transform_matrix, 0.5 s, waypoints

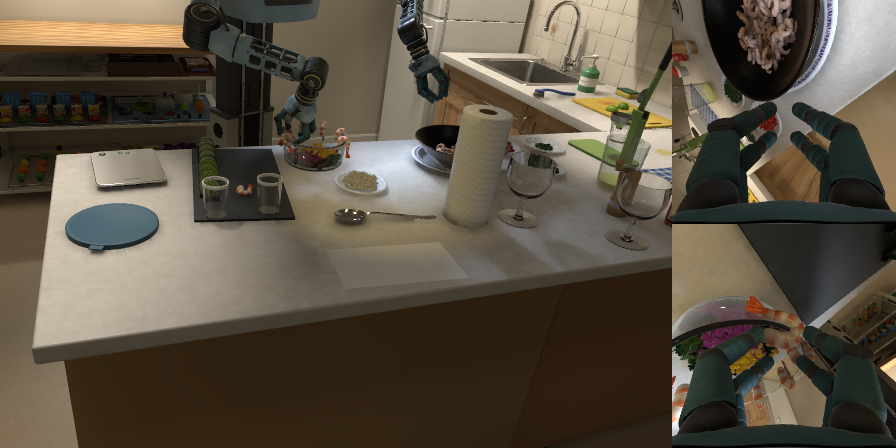R 384 -200 1002, -45 12 -88, -83 -40 38, 37, tips 19 -26 131, 19 27 131, -19 22 130, -19 -20 130. L 511 308 1073, 57 12 -81, -80 -13 -58, 15, tips 19 16 131, 19 -15 131, -19 -16 131, -19 15 131. Base. Camera 1549 -1264 1570, -59 65 -47, 71 70 9
right matrix: 0.311 -0.835 -0.454 0.384 -0.909 -0.401 0.116 -0.200 -0.279 0.377 -0.883 1.002; gripper: 0.037; thumb: 0.019 -0.026 0.131; index: 0.019 0.027 0.131; middle: -0.019 0.022 0.130; ring: -0.019 -0.020 0.130
left matrix: 0.179 -0.801 0.571 0.511 -0.984 -0.133 0.122 0.308 -0.022 -0.583 -0.812 1.073; gripper: 0.015; thumb: 0.019 0.016 0.131; index: 0.019 -0.015 0.131; middle: -0.019 -0.016 0.131; ring: -0.019 0.015 0.131
base: 0.000 0.000 0.000

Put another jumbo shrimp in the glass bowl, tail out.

right gripper: 0.056; thumb: 0.019 -0.036 0.131; index: 0.019 0.036 0.132; middle: -0.019 0.034 0.131; ring: -0.019 -0.034 0.131
left index: 0.019 -0.016 0.131; ring: -0.019 0.016 0.131
